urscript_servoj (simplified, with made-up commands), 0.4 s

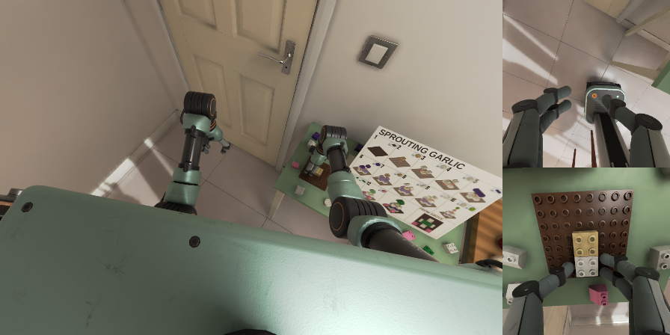R joints 27 -5 50 -3 -78 -156, 543 -182 767, -2 3 -100, -94 35 3, 38, tips 0 -27 145, 12 28 146, -12 28 146. L joints 11 -3 100 -4 -111 89, 468 220 914, 0 0 -100, 0 -100 0, 44, tips 0 31 146, 12 -30 147, -12 -30 147. Torso joints 821. Base. Camera 115 12 1561, 42 8 -90, 19 -98 0
right: servoj([0.4781, -0.0898, 0.8692, -0.0540, -1.3627, -2.7294])
right: rq_move(179)
right: set_thumb([0.000, -0.027, 0.145])
right: set_index([0.012, 0.028, 0.146])
right: set_middle([-0.012, 0.028, 0.146])
left: servoj([0.1926, -0.0610, 1.7516, -0.0640, -1.9431, 1.5592])
left: rq_move(166)
left: set_thumb([0.000, 0.031, 0.146])
left: set_index([0.012, -0.030, 0.147])
left: set_middle([-0.012, -0.030, 0.147])
set_torso([0.821])
set_base([0.000, 0.000, 0.0000])

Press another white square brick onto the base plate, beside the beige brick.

right: servoj([0.4653, -0.0918, 0.9112, -0.0558, -1.3920, -2.7176])
right: rq_move(170)
right: set_thumb([0.000, -0.030, 0.145])
right: set_index([0.012, 0.029, 0.146])
right: set_middle([-0.012, 0.029, 0.146])
left: servoj([0.1917, -0.0609, 1.7522, -0.0640, -1.9427, 1.5591])
left: rq_move(164)
set_base([0.000, 0.000, -0.0002])
